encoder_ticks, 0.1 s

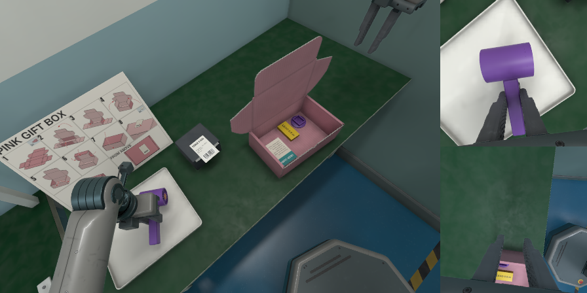R joints 105 32 -86 70 -82 104 -60, 714 -256 1002, 0 0 -100, -99 -16 0, 35. L joints 88 68 -87 91 90 -91 6, 588 522 819, 0 -1 -100, -29 -96 1, 23. Torso joints 561. Base. Camera 373 322 1441, 48 -11 -87, -42 -90 -12
3238,2412,1064,2843,1116,3236,1368,35,3055,2821,1056,3084,3068,1012,2120,23,561,0,0,2048

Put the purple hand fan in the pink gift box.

3238,2412,1064,2843,1116,3236,1368,35,3061,2820,1059,3082,3071,1001,2119,17,561,0,0,2048
